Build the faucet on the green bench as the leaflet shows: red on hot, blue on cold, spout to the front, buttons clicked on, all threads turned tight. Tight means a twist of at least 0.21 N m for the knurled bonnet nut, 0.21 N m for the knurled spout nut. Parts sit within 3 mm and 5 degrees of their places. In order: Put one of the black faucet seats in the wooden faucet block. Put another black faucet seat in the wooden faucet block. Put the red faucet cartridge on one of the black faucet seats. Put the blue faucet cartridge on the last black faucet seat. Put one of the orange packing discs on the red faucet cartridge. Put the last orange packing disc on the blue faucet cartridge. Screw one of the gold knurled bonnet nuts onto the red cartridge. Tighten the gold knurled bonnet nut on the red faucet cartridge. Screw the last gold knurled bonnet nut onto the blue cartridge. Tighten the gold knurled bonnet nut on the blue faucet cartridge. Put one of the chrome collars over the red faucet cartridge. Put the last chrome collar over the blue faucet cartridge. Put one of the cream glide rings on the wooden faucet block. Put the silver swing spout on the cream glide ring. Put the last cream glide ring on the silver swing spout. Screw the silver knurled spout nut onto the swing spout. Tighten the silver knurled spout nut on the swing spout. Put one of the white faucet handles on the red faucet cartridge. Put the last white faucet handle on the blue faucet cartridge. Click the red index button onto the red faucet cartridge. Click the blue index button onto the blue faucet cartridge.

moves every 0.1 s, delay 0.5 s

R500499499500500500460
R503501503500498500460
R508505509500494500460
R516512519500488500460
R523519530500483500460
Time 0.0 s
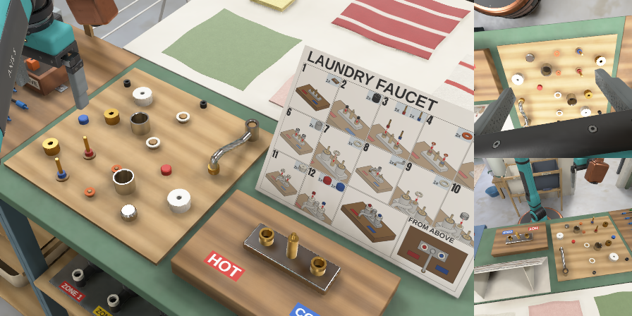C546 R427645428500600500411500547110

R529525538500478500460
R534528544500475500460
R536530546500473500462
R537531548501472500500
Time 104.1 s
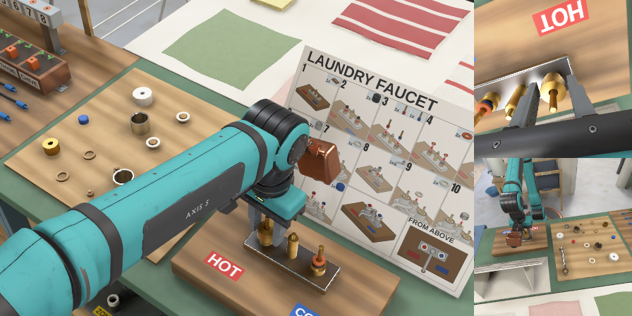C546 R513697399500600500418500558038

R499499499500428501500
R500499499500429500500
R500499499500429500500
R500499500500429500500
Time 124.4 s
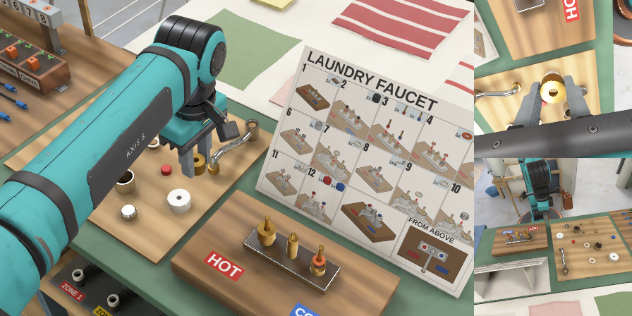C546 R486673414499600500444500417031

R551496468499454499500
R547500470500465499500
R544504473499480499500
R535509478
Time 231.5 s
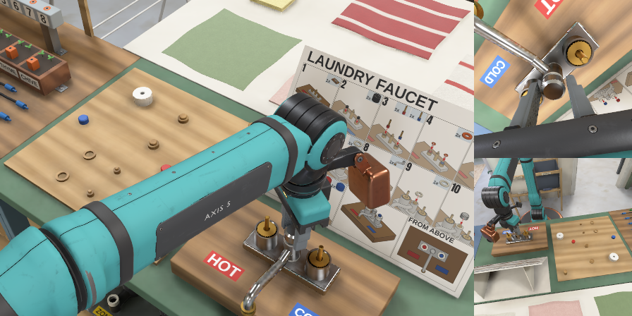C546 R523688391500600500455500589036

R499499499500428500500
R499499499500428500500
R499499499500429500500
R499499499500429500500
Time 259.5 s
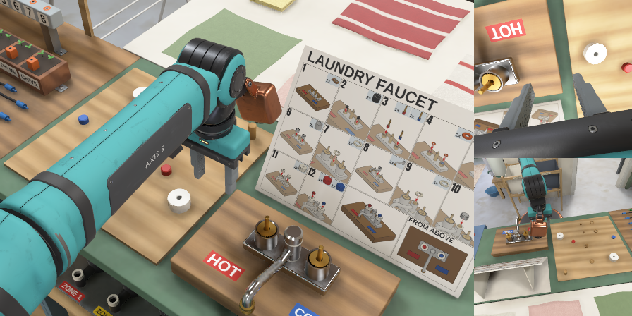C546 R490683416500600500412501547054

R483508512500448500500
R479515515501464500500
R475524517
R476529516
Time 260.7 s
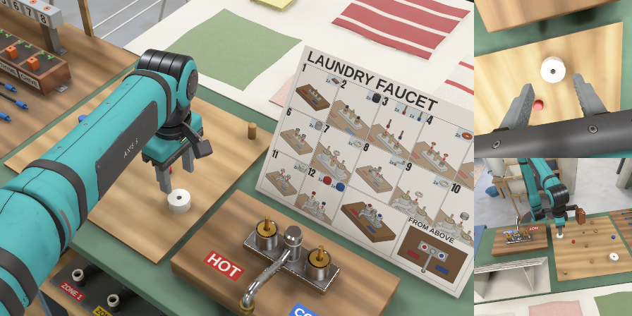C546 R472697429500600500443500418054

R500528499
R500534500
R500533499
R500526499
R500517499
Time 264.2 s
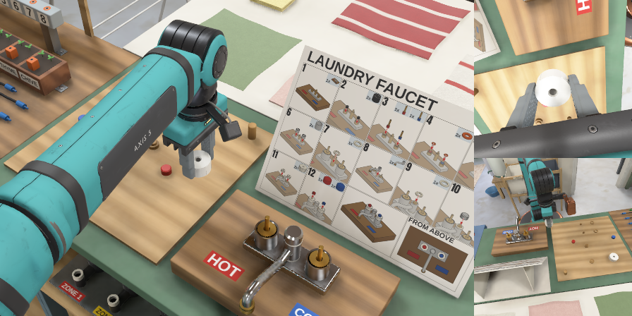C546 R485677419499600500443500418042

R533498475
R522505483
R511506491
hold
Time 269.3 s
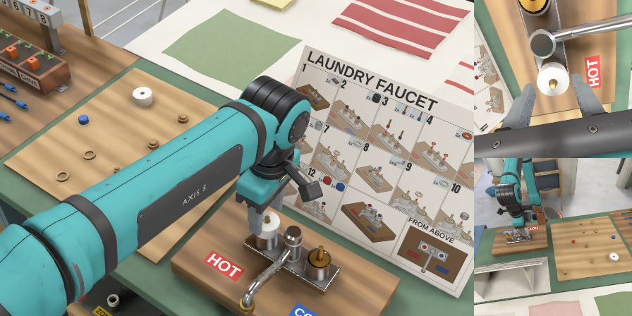C546 R512686400500600500443500418051

R462504559501500500500
R462505559
R462505559
R462505559
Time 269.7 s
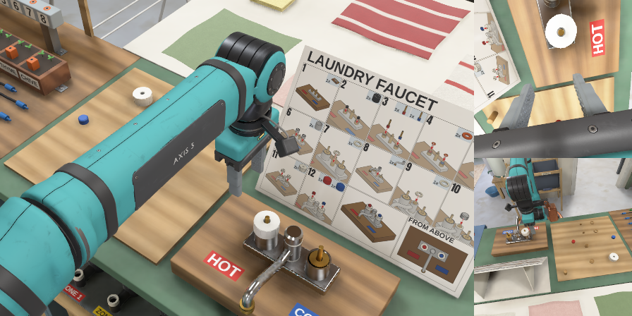C546 R502678415500600499443499418054

R462505559
R462505559
R462505559
R462504558
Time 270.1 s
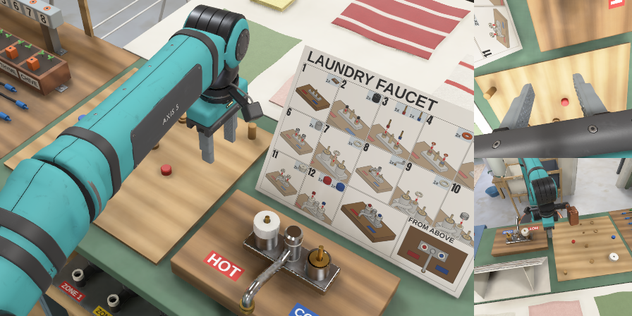C546 R490680434500600499442500418054

R462504559
R462504558
R463505559
R463506558
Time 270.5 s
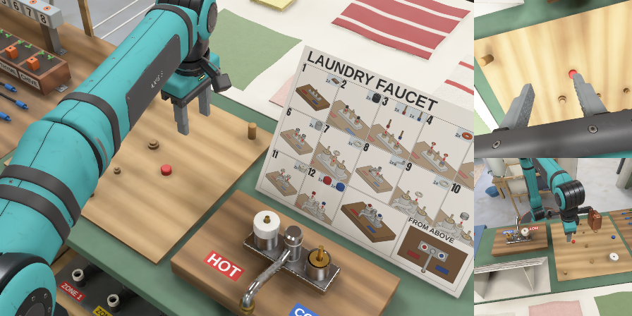C546 R478681454500600499442500418054

R464509558
R464513557
R467519552
R471526545
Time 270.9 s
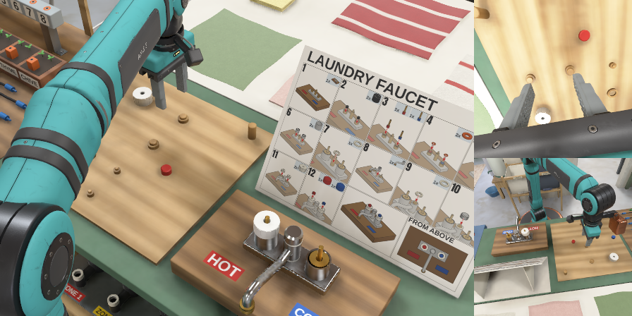C546 R466683473500600499442500418054

R479529532
R487527519
R494520508
hold
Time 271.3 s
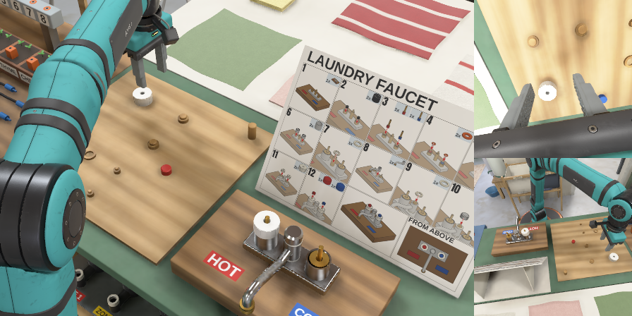C546 R454686492500600499442500418054

R500504500
hold
hold
hold
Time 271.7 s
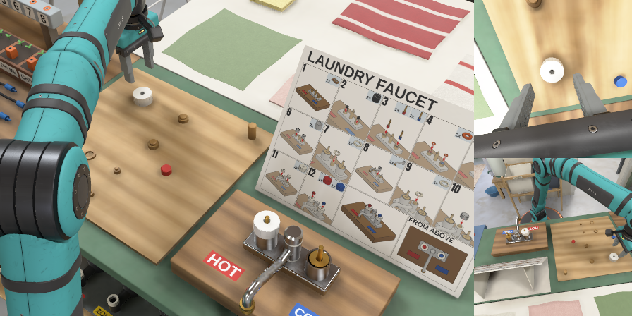C546 R446695505500600499442500418054

hold
hold
hold
R501498498
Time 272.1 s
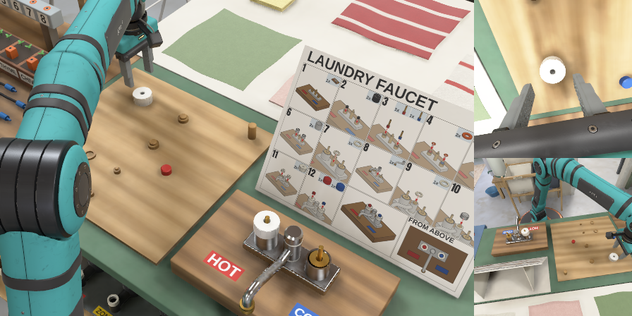C546 R445698506500600500442500418054

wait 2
R501506499
R501515499
R501527499
R501533499
R500532498
R500525498
R500516498
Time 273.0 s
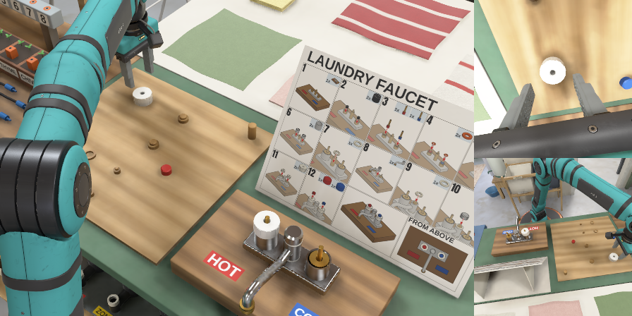C546 R445699506500600500442500418054

R500508499
R501504499
hold
hold
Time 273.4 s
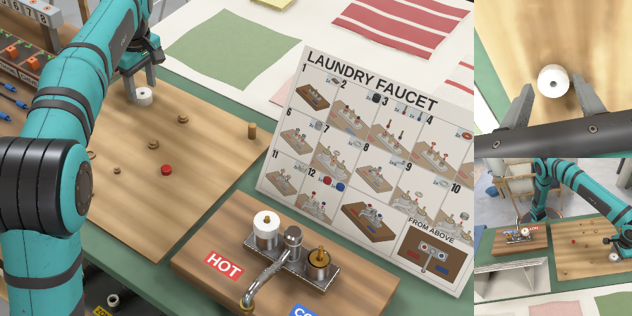C546 R446710506500600500442500418054

R500498499500500500477
hold
hold
hold
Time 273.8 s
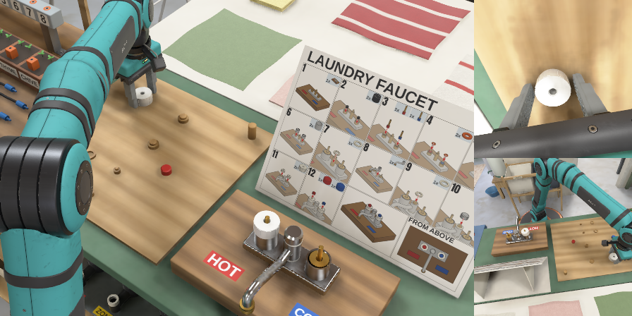C546 R446713506500600500442500418054

hold
hold
R501488498
R501476498
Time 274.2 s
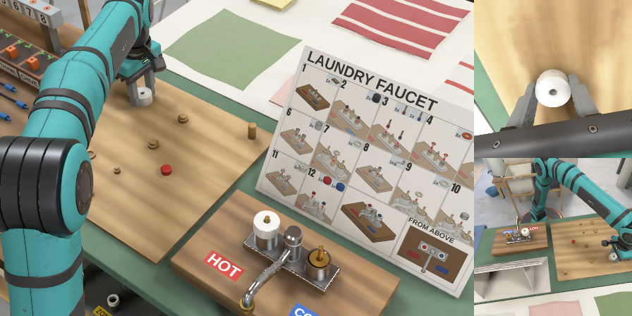C546 R446713506500600500442500418042

R501458497
R502445496
R508436489
R515435479
R524442466
R531452455
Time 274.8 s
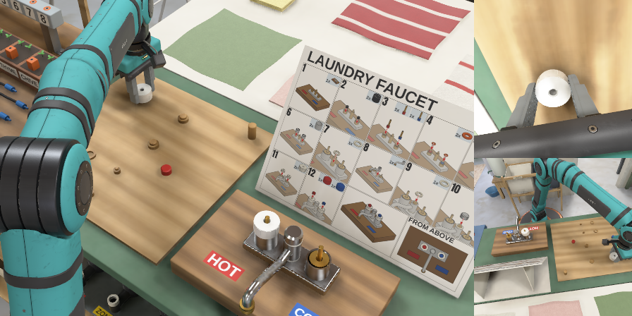C546 R446709506500600500442500418042

R537465448
R541475443
R543482440
R543487439
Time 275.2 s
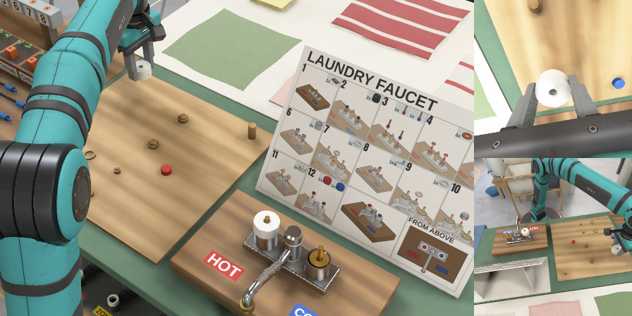C546 R448690502500600500442500418042

R543489439
R543490439
R544490439
R544489438
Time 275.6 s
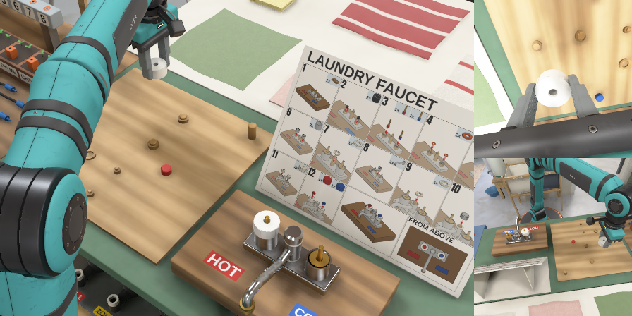C546 R460679486500600500442500418042

R544489438
R544489438
R544490439
R543490439
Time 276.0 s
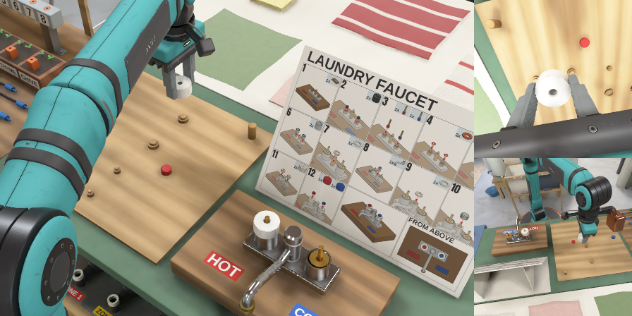C546 R474675466500600500443500418042

R543490439
R543490439
R544490439
R544490439
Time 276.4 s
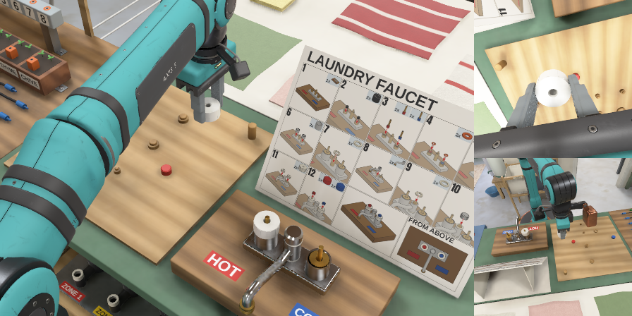C546 R489672446500600500443500418042

R544490439
R543490439
R543490439
R543492439
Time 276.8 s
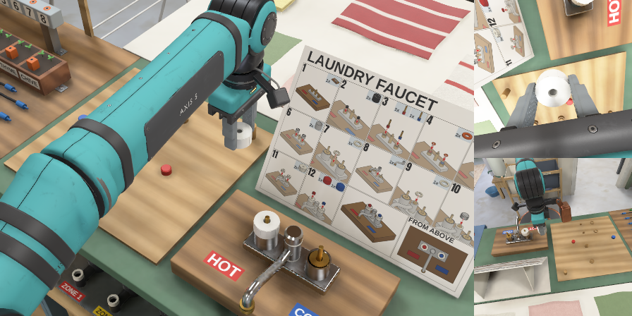C546 R503669427500600500443500418042

R541496441
R538500446
R528506459
R519510473
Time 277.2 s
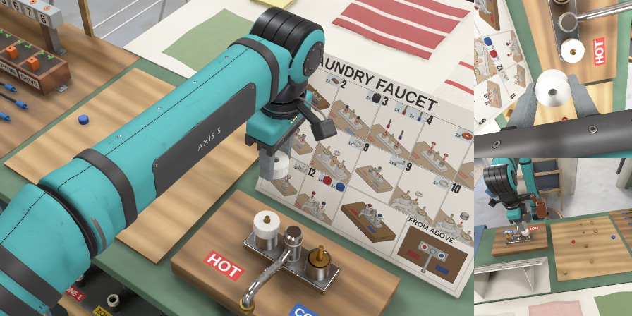C546 R517667407499600501443500418042

R510509487
R504505494
hold
hold
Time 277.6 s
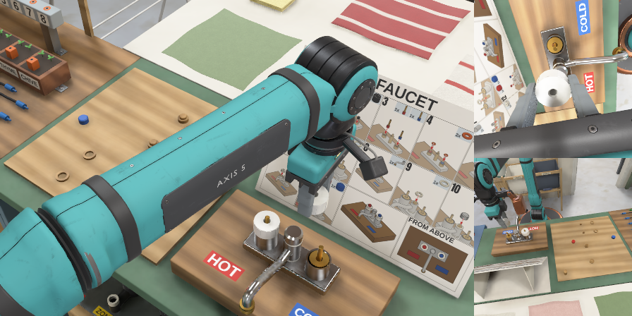C546 R530666389500600501443500418042

hold
hold
hold
R498499500
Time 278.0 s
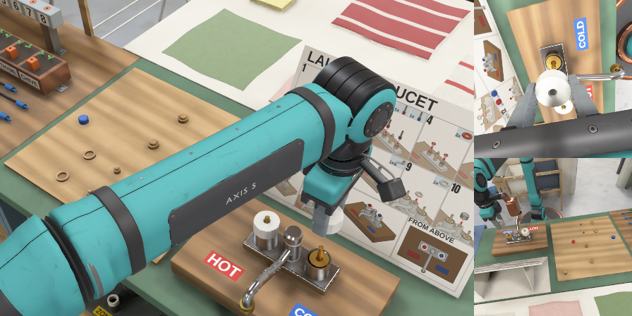C546 R534668384500600500442500418042

hold
R498500500
hold
R499499500
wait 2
R498507499
R498516499
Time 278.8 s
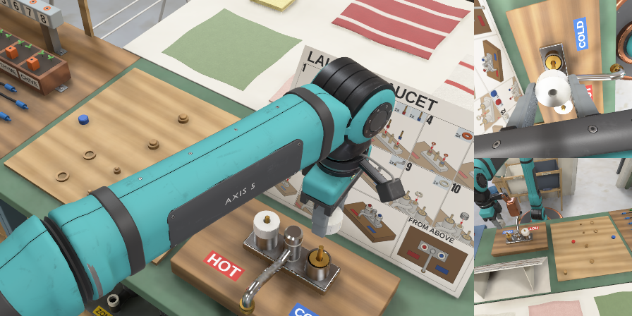C546 R534669384500600500442500418042

R498528499
R498534499
R499532499
R499525499
R499515500
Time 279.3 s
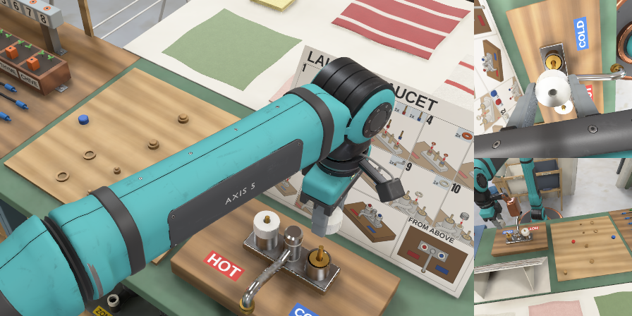C546 R534669384500600500442500418042

R499509500
R499504500
R499502499
R499501499
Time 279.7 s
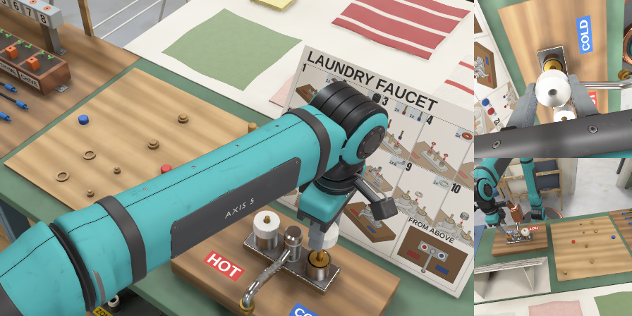C546 R533679384500600500442500418042

R499501499
hold
hold
hold
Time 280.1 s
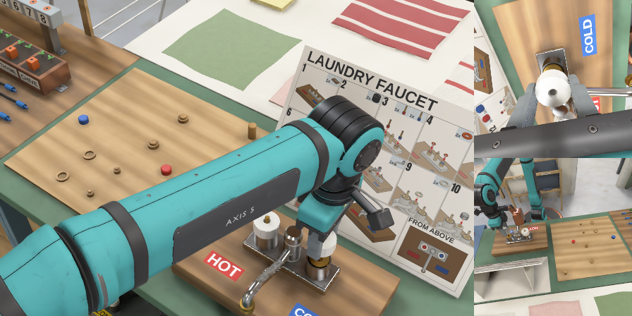C546 R533684384500600500442500418042

R499506499
R499512499
R499518499
R499518500
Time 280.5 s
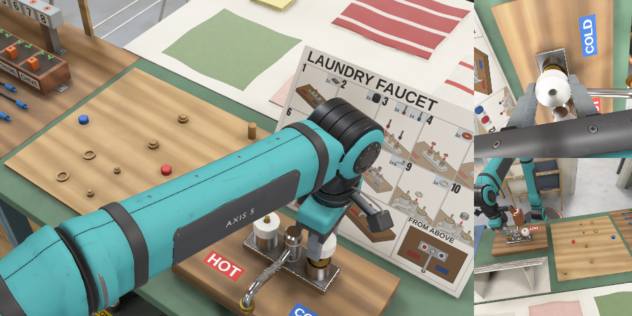C546 R533685384500600500442500418042

R499514500
R499509500
hold
R499501499500500500510
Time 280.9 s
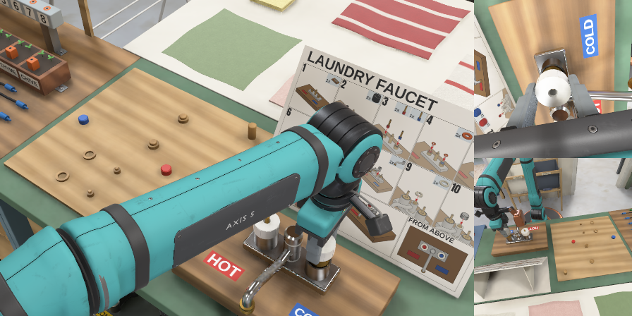C546 R533687384500600500442500418042

hold
hold
hold
hold
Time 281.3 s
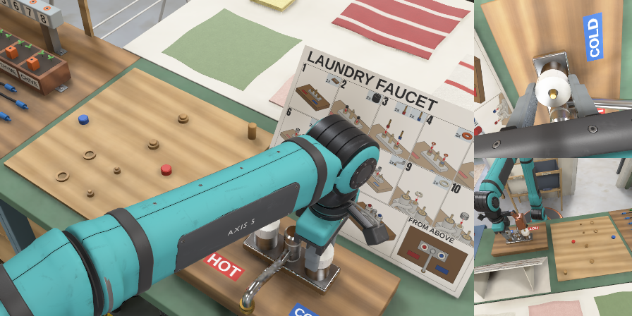C546 R533692384500600500442500418042

hold
R499489500
R498479501
R490466508
R481461517501500500481
R467467530
R457479539
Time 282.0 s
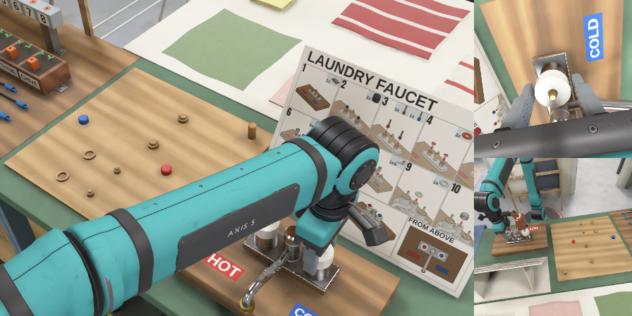C546 R533692384500600500442500418052

R450491546500500500500
R447499548
R446504549
R446506549
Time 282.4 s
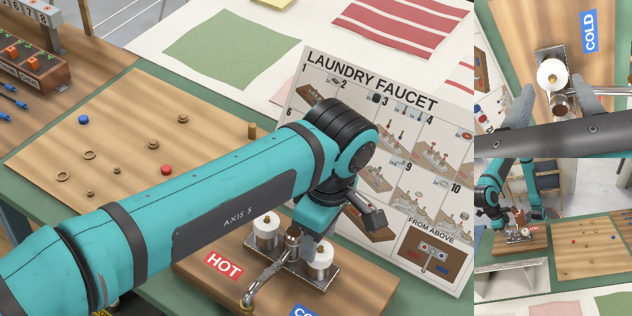C546 R531684386500600500442500418052

R446507549
R446507549
R447507549
R447507550
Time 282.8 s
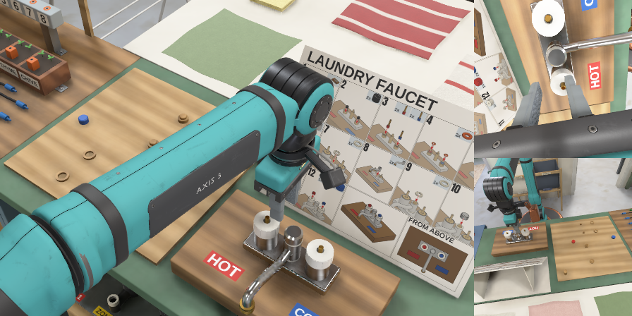C546 R517679400500600500442500418033

R447507550
R447508550
R447512548
R449517547
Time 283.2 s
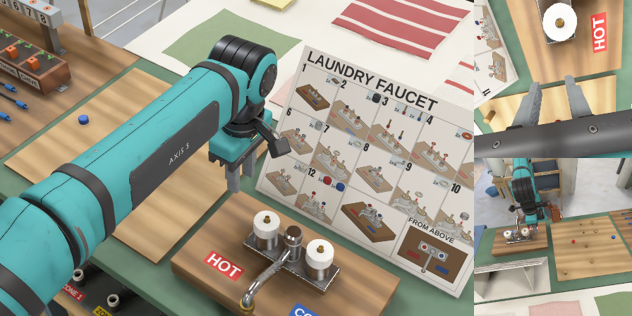C546 R499681416501600499442500418033

R454525541
R462531535
R474531523
R486527513
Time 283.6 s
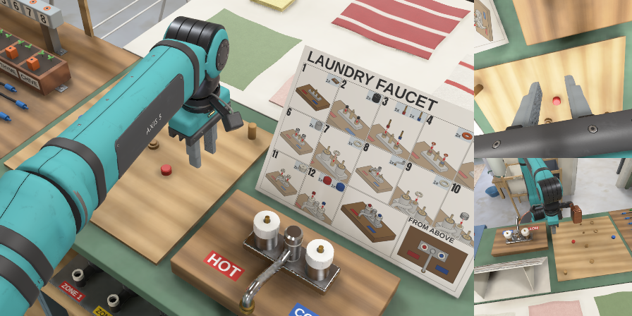C546 R483684432501600499442500418033

R494517504
hold
hold
R500500499
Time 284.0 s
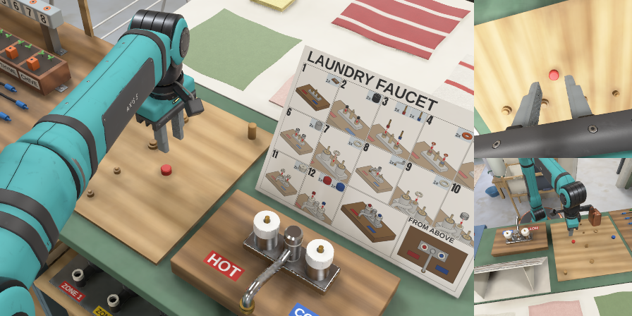C546 R467691447501600499442500418033

hold
hold
hold
hold
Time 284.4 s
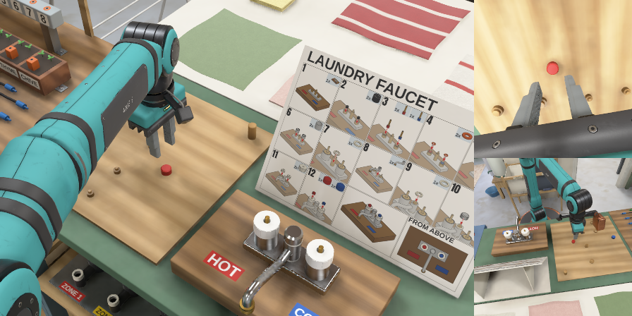C546 R463698450500600500442500418033

R501499498
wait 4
R501507499
R501516499
R501528499
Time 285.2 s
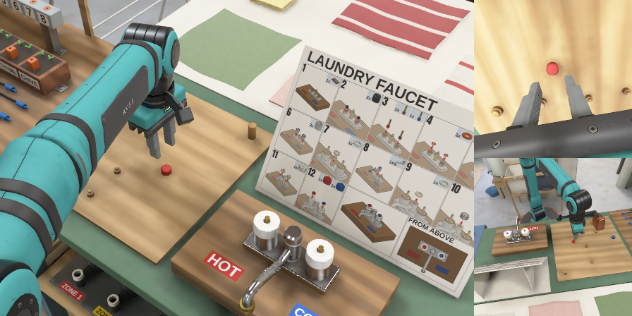C546 R464698450500600500442500418033

R500535499
R500534499
R500528499
R500518499
R500509499
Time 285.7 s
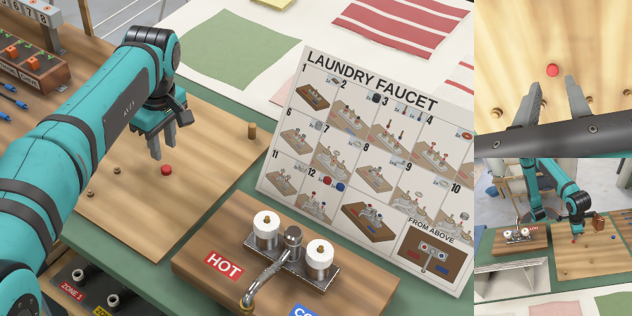C546 R464700450500600500442500418033

R500503499
hold
hold
R500499499500500500477
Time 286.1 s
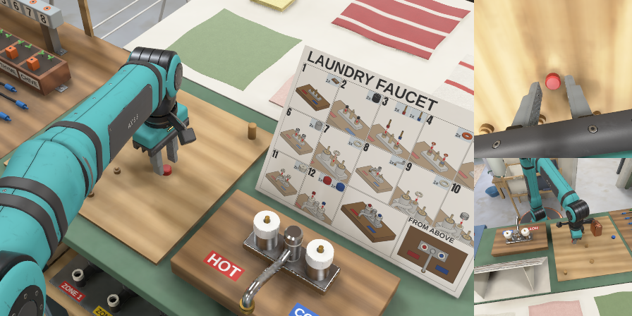C546 R464711450500600500442500418033

hold
hold
hold
hold
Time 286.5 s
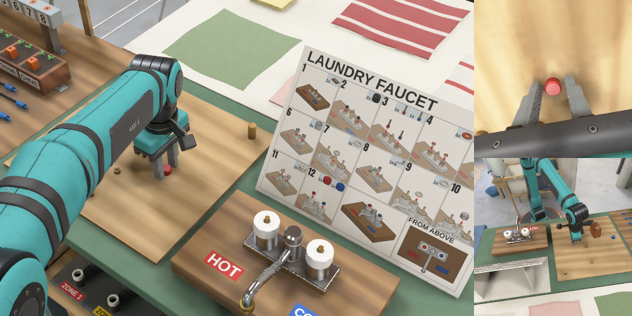C546 R464714450500600500442500418033

hold
R500490499
R500479499
R501461498
R502448497
R507439492
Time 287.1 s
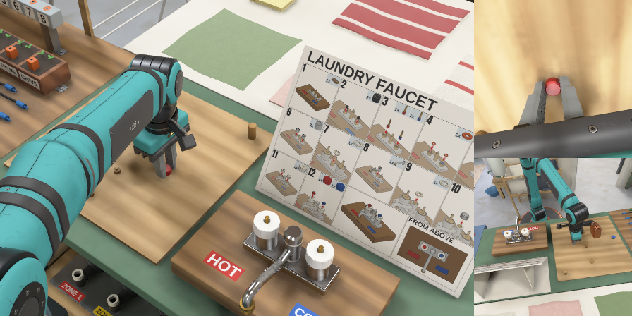C546 R464714450500600500442500418021

R513437485
R523442475
R531449466
R539460459
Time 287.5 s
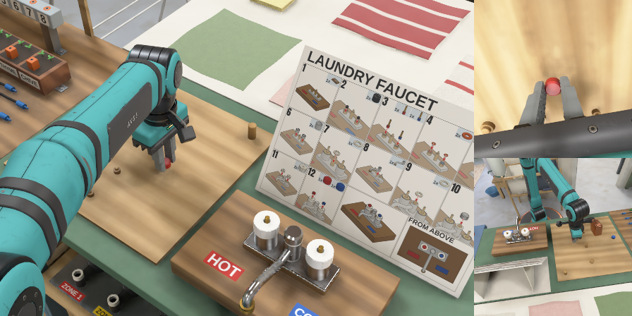C546 R464706450500600500442500418021

R543469454
R546478451
R548483449
R548486448
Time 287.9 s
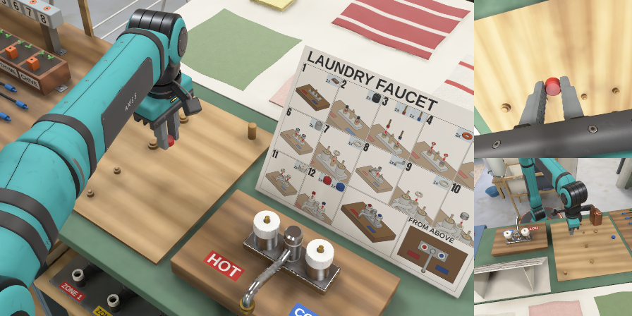C546 R469687445500600500443500418021

R549487448
R548488448
R548490448
R546494450
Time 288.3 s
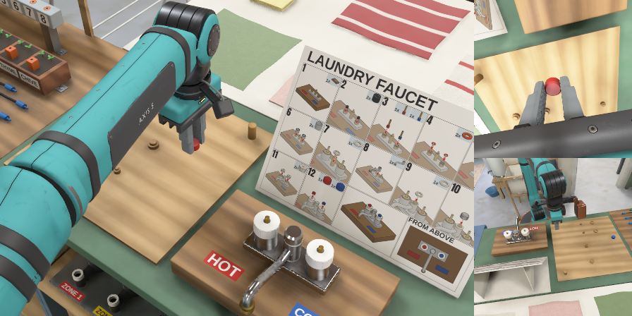C546 R483677431499600500443500418021

R542499455
R531505466
R520510478
R510509489
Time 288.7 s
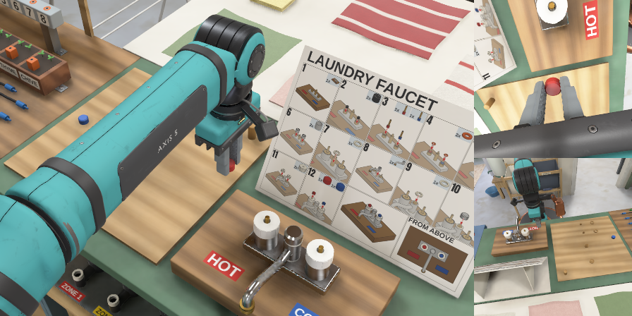C546 R498673414499600501443500418021

R504505495
hold
hold
hold
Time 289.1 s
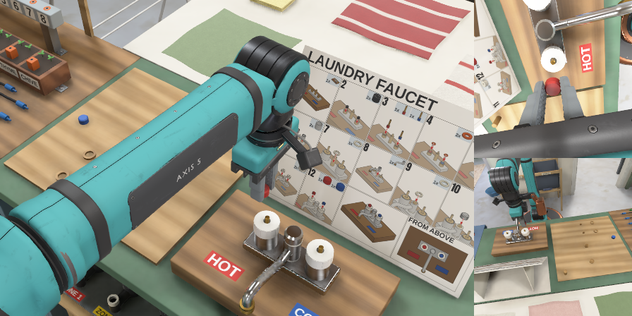C546 R511673400499600501442500418021

hold
hold
hold
hold
R499499500
